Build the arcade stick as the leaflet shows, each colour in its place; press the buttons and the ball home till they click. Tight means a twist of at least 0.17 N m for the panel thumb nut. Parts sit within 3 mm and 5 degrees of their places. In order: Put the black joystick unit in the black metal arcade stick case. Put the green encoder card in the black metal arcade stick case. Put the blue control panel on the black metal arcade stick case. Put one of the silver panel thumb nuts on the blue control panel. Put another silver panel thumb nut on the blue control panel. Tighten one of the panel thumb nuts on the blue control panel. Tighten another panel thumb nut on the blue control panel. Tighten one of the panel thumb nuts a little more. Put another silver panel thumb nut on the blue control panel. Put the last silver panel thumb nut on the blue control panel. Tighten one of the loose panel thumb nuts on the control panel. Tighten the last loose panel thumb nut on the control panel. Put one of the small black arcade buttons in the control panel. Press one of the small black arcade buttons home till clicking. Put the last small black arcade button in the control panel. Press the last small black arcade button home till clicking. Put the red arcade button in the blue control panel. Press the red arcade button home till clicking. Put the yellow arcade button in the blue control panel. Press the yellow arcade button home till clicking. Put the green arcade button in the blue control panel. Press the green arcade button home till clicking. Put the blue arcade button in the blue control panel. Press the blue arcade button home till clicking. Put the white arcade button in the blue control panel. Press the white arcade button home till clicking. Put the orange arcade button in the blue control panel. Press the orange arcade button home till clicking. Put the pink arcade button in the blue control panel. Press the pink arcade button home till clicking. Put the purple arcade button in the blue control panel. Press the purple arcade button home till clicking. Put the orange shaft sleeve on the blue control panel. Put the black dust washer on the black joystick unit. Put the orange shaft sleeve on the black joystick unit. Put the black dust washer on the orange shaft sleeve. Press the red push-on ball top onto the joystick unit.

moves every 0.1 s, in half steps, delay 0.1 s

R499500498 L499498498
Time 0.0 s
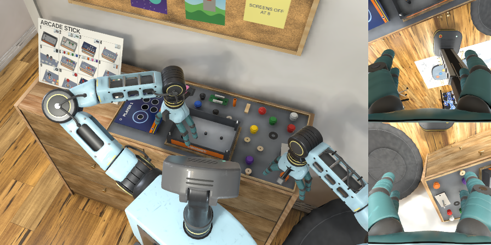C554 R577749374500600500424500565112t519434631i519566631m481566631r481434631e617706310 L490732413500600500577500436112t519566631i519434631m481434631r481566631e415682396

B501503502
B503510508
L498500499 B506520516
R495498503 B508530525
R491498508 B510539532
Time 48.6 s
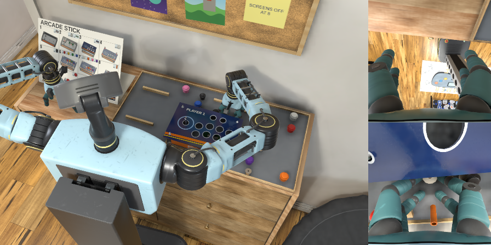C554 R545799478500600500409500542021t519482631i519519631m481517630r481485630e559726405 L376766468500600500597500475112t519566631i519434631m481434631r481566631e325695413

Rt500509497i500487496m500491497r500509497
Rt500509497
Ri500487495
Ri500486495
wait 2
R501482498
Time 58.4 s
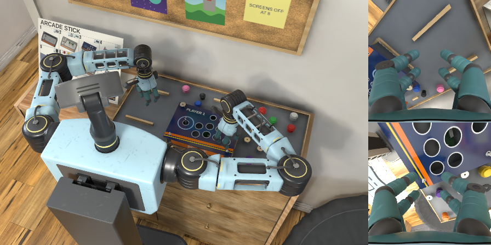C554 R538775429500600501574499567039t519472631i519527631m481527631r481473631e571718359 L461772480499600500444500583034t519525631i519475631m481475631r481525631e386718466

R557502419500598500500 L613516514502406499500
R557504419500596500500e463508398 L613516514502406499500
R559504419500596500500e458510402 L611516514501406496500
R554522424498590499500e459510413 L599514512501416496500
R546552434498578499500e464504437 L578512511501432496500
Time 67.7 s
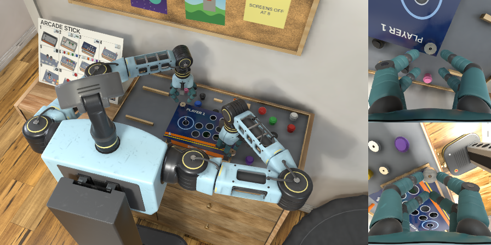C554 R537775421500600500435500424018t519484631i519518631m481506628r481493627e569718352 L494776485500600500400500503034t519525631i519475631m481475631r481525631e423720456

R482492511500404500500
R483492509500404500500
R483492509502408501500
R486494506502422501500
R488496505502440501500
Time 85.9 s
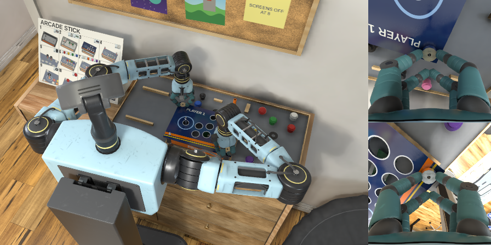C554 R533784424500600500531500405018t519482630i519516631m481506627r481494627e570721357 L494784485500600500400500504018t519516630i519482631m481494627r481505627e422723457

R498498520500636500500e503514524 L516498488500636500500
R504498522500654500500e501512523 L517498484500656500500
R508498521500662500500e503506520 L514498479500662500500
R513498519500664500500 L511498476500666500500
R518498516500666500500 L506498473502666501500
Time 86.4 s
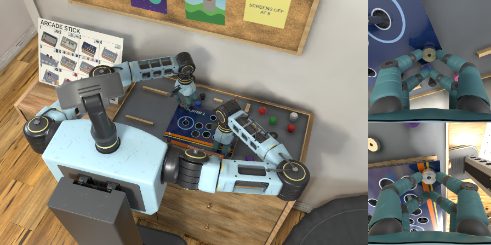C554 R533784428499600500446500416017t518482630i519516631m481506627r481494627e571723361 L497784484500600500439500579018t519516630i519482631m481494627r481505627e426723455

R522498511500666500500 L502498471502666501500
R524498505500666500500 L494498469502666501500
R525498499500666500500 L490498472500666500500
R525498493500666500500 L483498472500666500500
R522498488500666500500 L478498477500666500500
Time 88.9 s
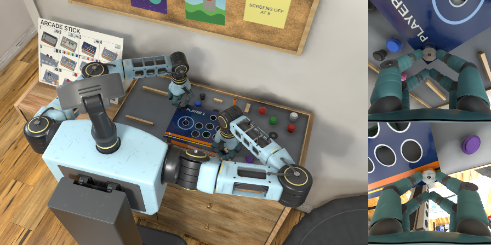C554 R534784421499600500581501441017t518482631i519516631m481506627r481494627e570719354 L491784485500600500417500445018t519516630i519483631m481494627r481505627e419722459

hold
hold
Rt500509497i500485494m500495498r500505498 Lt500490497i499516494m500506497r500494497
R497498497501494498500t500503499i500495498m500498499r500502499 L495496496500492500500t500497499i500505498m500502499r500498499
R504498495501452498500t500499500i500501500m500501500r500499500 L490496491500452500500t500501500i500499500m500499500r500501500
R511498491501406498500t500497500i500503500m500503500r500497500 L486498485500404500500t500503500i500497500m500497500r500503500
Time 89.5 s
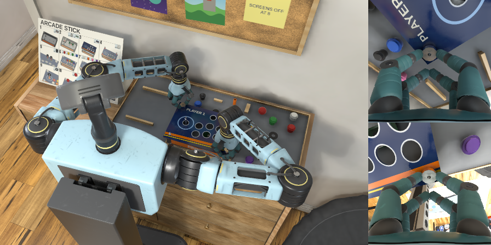C554 R534784421500600500582500442019t518482631i519517631m481506627r481493627e570719354 L491784485500600500418500443019t519517631i519482631m481493627r481506627e418722459

R517498491501366498500t500495500i500504500m500505500r500495500 L483498480498364499500t500504500i500496500m500496500r500504500
R523498494501346498500m500504500r500496500 L484498477498346499500
R523498500500338500500t500499500 L489498474498338499500t500501499
R523498507500336500500i500501500m500507502r500494502 L495500474498336499500t499500500i500500499m500493502r500508502
R522498511500334500500m500508503r500492503 L502500473500334500500m500491503r500510503
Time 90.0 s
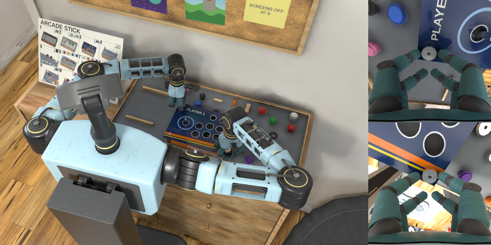C554 R538784421500600500597500526028t518477631i519521631m481511627r481488627e569716352 L489784481500600500492500400027t519521630i519478631m481489627r481510628e415722460

R518498516501334498500m500509503r500492503 L508500473500334500500t500501501i500501500m500491503r500510503
R513498519501334498500r500494502 L511498476500334500500m500494502
R508498521501334498500 L514498479500334500500m500496501r500504501
R501498523501334498500m500502501r500497501 L519498485500336500500
R497498524501334498500 L522498490500336500500
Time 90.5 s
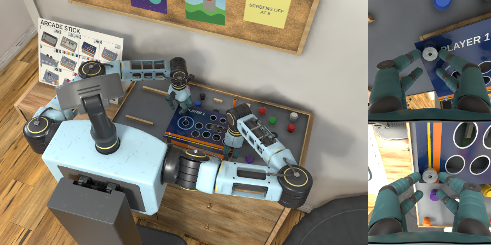C554 R542784424500600500521500598027t518478631i519522631m481520630r481480630e570717353 L491784477500600500585500447027t519522631i519478631m481479631r481521631e416722460

R491498524501336498500 L523498494501336498500
R486500521501336498500m500501500 L523498500501334498500i500499500
R480500517501336498500e504520528 L521498506501334498500
R477498514501334498500e504516528 L519500512500334500500
R474498511500334500500e503512526 L516500515500334500500
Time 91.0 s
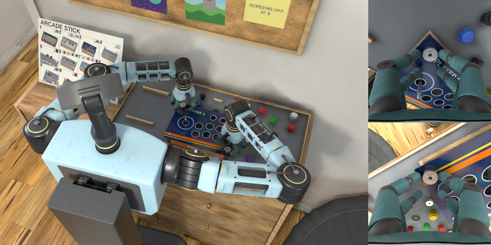C554 R540784429500600500423500564027t518478631i519522631m481522631r481478631e570722358 L496784477500600500586500551028t519522631i519478631m481478631r481522631e421722458

R472498504500334500500 L511500518500334500500
R471498498500334500500 L506498521501334498500
R473498494501334498500 L500498523501336498500
R474498488501336498500 L493498523501336498500
R475498484501336498500 L489498524500336500500
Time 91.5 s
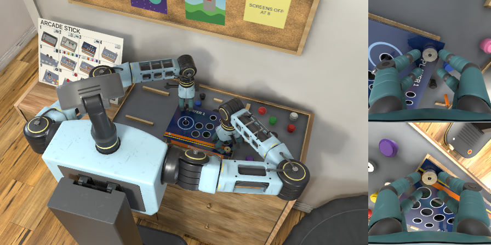C554 R535784429500600500408500461027t518478631i519522631m481522631r481478631e571724361 L498784481500600500495500600028t519522631i519478631m481478631r481522631e426723455

R479498479501336498500 L484498520500334500500
R484498477500334500500 L480498517500334500500
R491500472500334500500 L476498512500334500500
R495500474500342500500t500505500i500494500m500495500r500505500 L474498509500344500500t500495500i500505500m500504500r500495500
R498498479501384498500 L478498504500384500500
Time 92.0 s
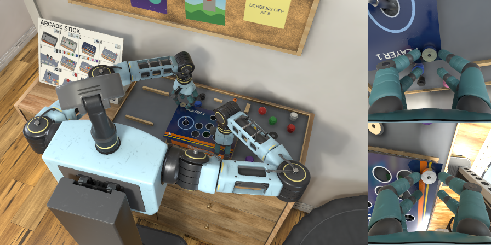C554 R533784425500600500492500400027t518478631i519522631m481522631r481478631e571723360 L496784485500600500409500541028t519522631i519478631m481478631r481522631e425722455

R498498487501430498500t500505500i500494500m500495500 L485498502500430500500t500495500i500505500m500504500
Rt500500499i500496500m500495500r500505500 Lt500495500i500501500m500504500r500495500
Rt500505499i500494498m500496499r500504499 Lt500499499i500500499m500504500
Rt500510497i500487495m500490496r500510496 Lt500495498i500509497m500506498r500494498
Rt500515495i500480491m500484493r500516493 L499500498501500498500t500491496i500517494m500512495r500488495
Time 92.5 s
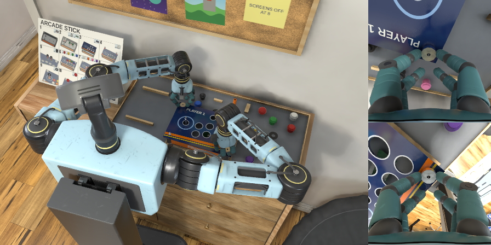C554 R533784423500600501533500405020t519481631i519517632m481515631r481485630e570721357 L494784485500600500400500502022t519517631i519479631m481485631r481514631e422722457

Rt500514494i500480491m500486493r500514493 Lt500489496i500520493m500513494r500487494
R498498499500508500500t500515494i500479490m500490495r500510495 L499498498501508498500t500488496r500489495
R496498505500550500500i500479491m500492497r500508497 L504498495500548500500m500506498
R496498513500596500500 L512498493500596500500m500505498r500495498
R498498520500636500500 L518498489500636500500
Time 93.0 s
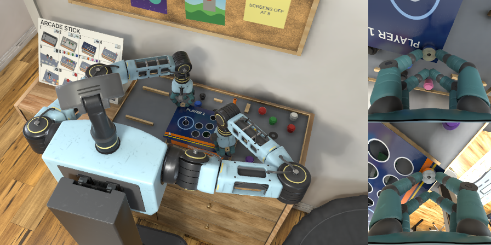C554 R532784424500600500522500402017t519482631i519516631m481506627r481494627e570721358 L494784485500600500401500513018t519516631i519482631m481493627r481506627e422722457

R502498521500654500500 L519498485500654500500t500488495i500520492m500507497r500493497
R508498521500662500500 L514498479500662500500t500487495i500521492m500508497r500492496
R513498519502664501500 L512498474500664500500
R518498516502666501500 L506498473502666501500
R520498510500666500500 L501498469502666501500
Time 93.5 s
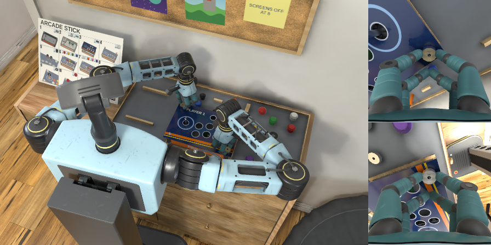C554 R534784428500600500429500430017t518483631i519516631m481506628r481494627e571724361 L498784483500600500458500591018t519516631i519482631m481494627r481506627e426723454

R524498505500666500500 L494498469502666501500
R525498499500666500500 L490498470500666500500
R525498493500666500500 L483498472500666500500
R522498488500666500500 L478498475500666500500
R520498483500664500500 L475498480500664500500
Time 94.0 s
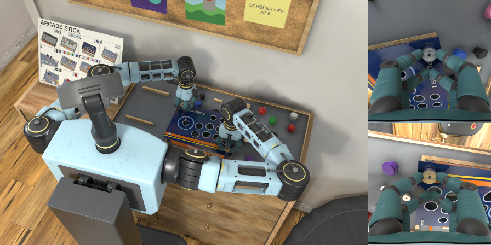C554 R538784430500600500405500531017t518483631i519517632m481506628r481494627e571724360 L498784478500600500562500579017t519516631i519483631m481494627r481506627e424722456

R517498478500664500500 L471498485500664500500
R512496474500664500500 L469498491500664500500
R507496471500666500500 L468498497500666500500
R501498469500666500500 L468498503500666500500
R494498469500666500500 L471498508500666500500
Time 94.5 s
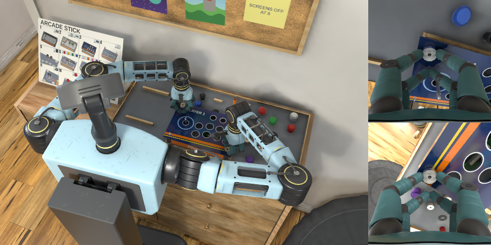C554 R542784426500600501484499599017t518483631i519517632m481506628r481494627e570720356 L493784476500600500598500482017t519517631i519483631m481494627r481506627e418722459

R490498472499664502500t500513496i500477490m500492496r500508496 L473498513500664500500
R485496475499664502500 L478498517502664501500
R480498477499664502500 L484498520502664501500
R477498481499666502500 L489498524502666501500
R473498486499666502500t500512496i500479491m500494497r500506497 L493498523500666500500
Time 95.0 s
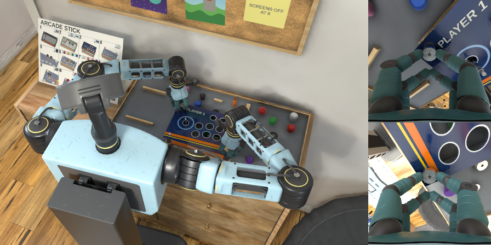C554 R540784422500600500580500560017t518483631i519517632m481506627r481494627e569716352 L490784479500600500529500404018t519516631i519483631m481494627r481506627e415722461

R471498492499666502500t500511496i500480491m500495497r500505497 L499498525500666500500
R471498498500666500500i500481492m500496498r500504498 L506498523500666500500
R472498502500658500500t500510496i500482492 L509498519502658499500
R478498504500618500500t500511496 L507498512502618499500
Ri500481492m500495498r500505498 Lt499487495i501519492m500507497r500493497
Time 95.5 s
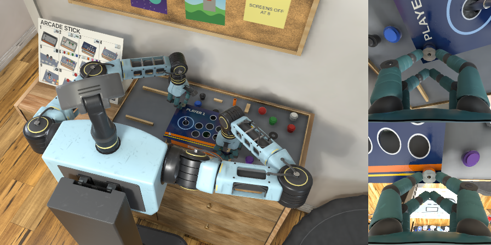C554 R535784421500600500591500458018t518482631i519516631m481506627r481494627e570717353 L491784484500600500430500429018t519516631i519482631m481494627r481506627e417722459

Rt500513495i500479491m500494497r500507497 L499498502500530500500
Rm500493497
hold
hold
hold
R497496497500500500500t500510497i500484494m500495498r500505498 Lt500491497i501514495m500505498r500495498
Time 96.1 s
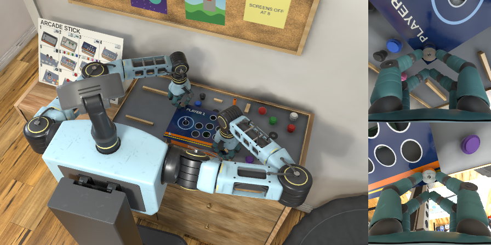C554 R534784421500600500580500440018t518482631i519516631m481506628r481494628e570719354 L491784484500600500416500445018t519516631i519482631m481494628r481506628e419722459

Rt500503499i500495498m500498499r500502499 Lt500497499i500505498m500502499r500498499
Rt500499500i500501500m500501500r500499500 Lt500501500i500499500m500499500r500501500
Rt500497500i500503500m500503500r500497500 Lt500503500i500497500m500497500r500503500
Rt500495500i500505500m500505500r500495500 Lt500505500i500495500m500495500r500505500
Rt500495500i500505500m500510502r500490502 L497498497t500505500i500495500m500490502r500510502
Rt500499500i500503500m500511503r500489503 Lt500502500i500498500m500489503r500511503
Rm500509503r500491503 Li500501500m500491503r500510503
R499500498500492500500m500506502r500494502 L497498497500492500500m500494502
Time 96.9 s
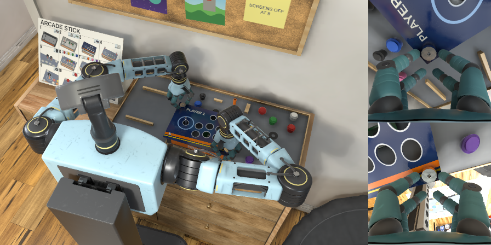C554 R534784421500600500580500440030t518476632i519522632m481515629r481485629e570718354 L491784485500600500417500445030t519522631i519476631m481485629r481515629e419722459

R506500495500452500500r500496501 L492498493500452500500
R512500493500404500500m500502500 L485498487500406500500m500498500r500502500
R519498493501366498500 L483498480500368500500
R523498494501346498500m500501500 L484498477500350500500m500499500
R523498500501338498500 L489498474500342500500
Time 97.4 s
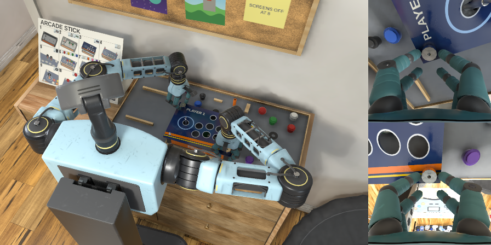C554 R536784421500600500597500474028t518478631i519522632m481521631r481479631e570717353 L490784483500600500442500419027t519522631i519478631m481479631r481521631e417722460

R522498504500336500500 L495498474500338500500
R520498510500334500500 L502500473500338500500
R516498515500334500500 L506500473500338500500
R513498519501334498500 L511500476500338500500
R508498521501336498500 L514498479501338498500
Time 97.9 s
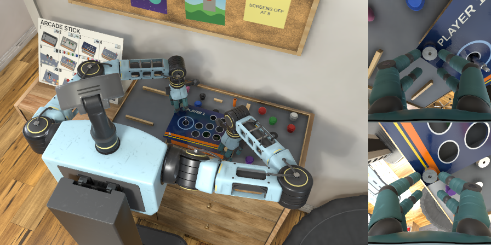C554 R540784422500600500569500573028t518478631i519522632m481521631r481478631e569716352 L490784479500600500542500409027t519522631i519478631m481478631r481522631e415722460

R503498524501336498500 L517498484501336498500
R497498524500334500500 L520498489501336498500
R491498524501334498500 L523498494498336499500
R485500523500334500500 L523498499498338499500
R480500519501334498500 L522498504498338499500
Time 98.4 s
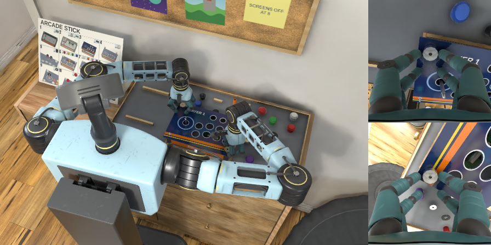C554 R541784426500600500467500595028t518478631i519522632m481521631r481478631e570720356 L493784476500600500600500494027t519522631i519478631m481478631r481522631e418722459

R477498514501336498500 L520498510500338500500
R474498509501336498500 L516498515500338500500
R472498504500336500500 L511498518500338500500
R471498498500334500500 L506500521500338500500
R473498494500334500500 L502500521502338501500
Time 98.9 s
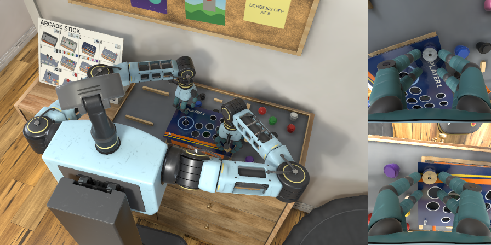C554 R538784430500600500401500515028t518478631i519522632m481521631r481478631e571725360 L498784478500600499553501585027t519522631i519478631m481478631r481522631e424722456

R474498488501334498500 L497500524502338501500
R476498483501334498500 L491498522502338501500
R479500479501334498500 L486498521501338498500
R485500475500336500500 L482498518501338498500
R491500474500336500500 L477498514501338498500
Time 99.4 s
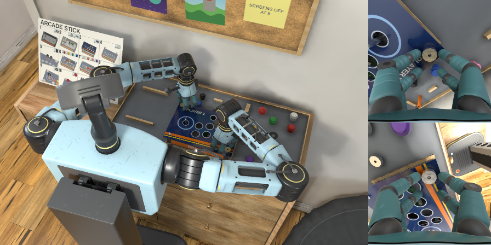C554 R533784428500600500442500419028t518478631i519522632m481521631r481478631e571726361 L498784483500600500451500587027t519522631i519478631m481478631r481522631e426722454

R495498474500344500500t500506500i500494500m500495500r500505500 L476498512500346500500t500495500i500506500m500505500r500495500
R497498480500384500500 L479498506500386500500
R498498487500430500500t500506500i500493500m500495500r500505500 L487498502500432500500t500495500i500506500m500505500
Rt500500499i500494499m500495500r500505500 Lt500495500i500501499m500505500r500495500
Rt500506498i500492497m500494498r500506498 Lt500499500i500503499m500501500r500499500
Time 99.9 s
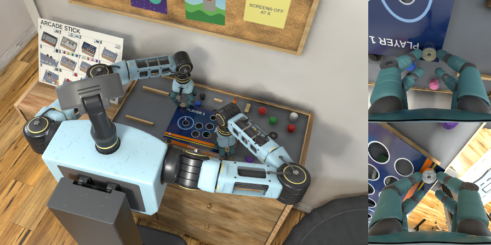C554 R533784424500600500528500404020t518481632i519518632m481517631r481483631e570722357 L495784485500600500401500517021t519518631i519481632m481483631r481518631e423722456

Rt500515494i500481491m500483492r500517492 Lt500492497i500515495m500512496r500489496
Rt500523490i500471485m500475486r500526486 Lt500484493i500527488m500522489r500479490
Rt500524489i500469483m500477486r500524486 Lt500480490i500533483m500527485r500473485
R496498499500508500500m500482489r500518489 L497498497500506500500m500518489r500482489
R496498505500548500500 L504498495500546500500i500532484r500483490
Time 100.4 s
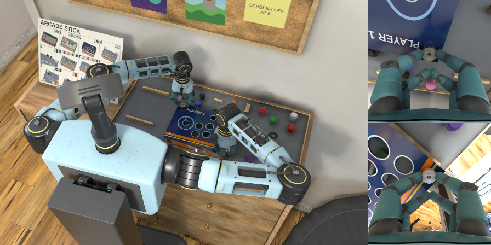C554 R533784424500600500532500405017t518483631i519516631m481506627r481495627e570722357 L494784485500600500401500512017t519516631i519482631m481495627r481506627e423722457

R496498513500594500500 L510498493500590500500t500481492i500531484m500516491r500483491
R499498518500634500500 L514498487500628500500i500532484m500517491
R502496521500652500500e501516523 L515498484500648500500
R508496521501660498500 L513498479500656500500
R511496518501662498500 L509498476500658500500
